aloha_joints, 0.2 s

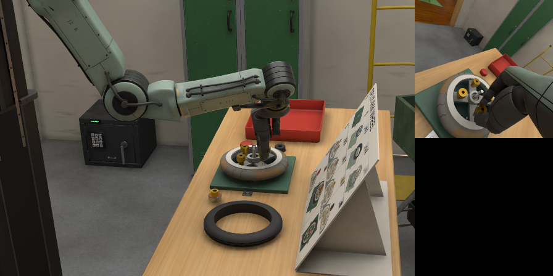R joints -27 21 79 38 -100 -87, 465 334 85, 0 0 -100, -51 86 0, 6, tips 20 38 149, 21 73 150, 8 53 76, -14 51 68. Torso joints 828. Camera 1049 -1080 804, -42 81 -41, 89 45 -5
[-0.472, 0.359, 1.379, 0.659, -1.741, -1.520, 0.05, 0.020, 0.038, 0.149, 0.021, 0.073, 0.150, 0.008, 0.053, 0.076, -0.014, 0.051, 0.068, 0.828]

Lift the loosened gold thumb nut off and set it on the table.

[-0.467, 0.357, 1.460, 0.667, -1.786, -1.447, 0.00, 0.021, 0.053, 0.144, 0.023, 0.059, 0.145, 0.008, 0.053, 0.076, -0.014, 0.051, 0.068, 0.828]
